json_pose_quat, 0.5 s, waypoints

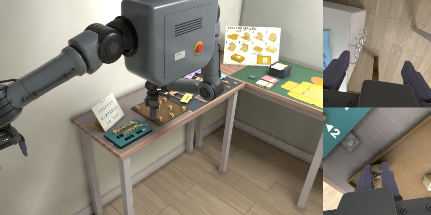R 335 -233 30, 0 0 -100, 86 -52 0, 18. L 338 526 185, 0 0 -100, 0 -100 0, 94. Base. Camera -710 743 977, 60 -60 -53, -71 -71 0
{"right": {"position": [0.335, -0.233, 0.030], "rotation": [0.001, 0.871, 0.491, 0.002], "gripper": 0.018}, "left": {"position": [0.338, 0.526, 0.185], "rotation": [0.000, 1.000, 0.000, 0.000], "gripper": 0.094}, "base": [0.000, 0.000, 0.000]}

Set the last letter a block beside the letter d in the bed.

{"right": {"position": [0.336, -0.227, 0.063], "rotation": [0.001, 0.869, 0.496, 0.003], "gripper": 0.000}}
